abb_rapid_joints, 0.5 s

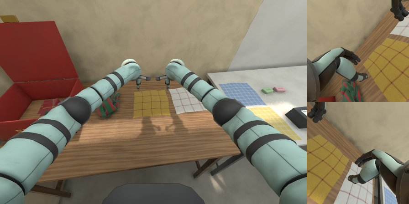R joints 68 15 -42 45 50 -72 58, 674 -87 984, 0 0 -100, 100 1 0, 39, tips 13 13 104, 18 65 106, 3 66 106. L joints 68 17 -47 46 54 -72 61, 673 87 985, 0 0 -100, -100 -1 0, 40, tips 12 -13 105, 18 -66 105, 3 -66 105. Torso joints 349. Base. Head 0 46. Camera 93 -4 1478, 67 0 -74, 0 -100 0
T_ROB_R: MoveAbsJ [67.5,14.7,-41.6,44.8,50.3,-72.4,57.7], vmax, fine, tool0;
T_ROB_R: g_MoveTo 39.3;
T_ROB_R: Set_thumb [12.5,13.3,104.5];
T_ROB_R: Set_index [18.0,64.9,105.8];
T_ROB_R: Set_middle [3.4,65.5,105.6];
T_ROB_L: MoveAbsJ [68.4,17.0,-47.0,46.3,53.8,-72.0,61.4], vmax, fine, tool0;
T_ROB_L: g_MoveTo 39.7;
T_ROB_L: Set_thumb [12.5,-13.4,104.6];
T_ROB_L: Set_index [18.0,-65.8,105.2];
T_ROB_L: Set_middle [3.0,-65.7,104.8];
Set_torso [349.2];
Set_base [0.0,0.0,0.0];
Set_head [0.0,45.9];

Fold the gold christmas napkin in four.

T_ROB_R: MoveAbsJ [67.4,14.7,-41.7,45.5,50.1,-73.0,58.3], vmax, fine, tool0;
T_ROB_R: g_MoveTo 39.2;
T_ROB_R: Set_thumb [12.7,13.5,104.5];
T_ROB_R: Set_index [17.9,65.0,105.8];
T_ROB_R: Set_middle [3.4,65.0,105.5];
T_ROB_L: MoveAbsJ [68.0,17.7,-46.9,47.6,53.9,-72.5,61.8], vmax, fine, tool0;
T_ROB_L: Set_thumb [12.4,-13.5,104.6];
T_ROB_L: Set_index [17.6,-66.4,105.0];
T_ROB_L: Set_middle [3.1,-66.2,105.2];
Set_base [34.7,-70.6,7.9];
Set_head [0.1,45.9];
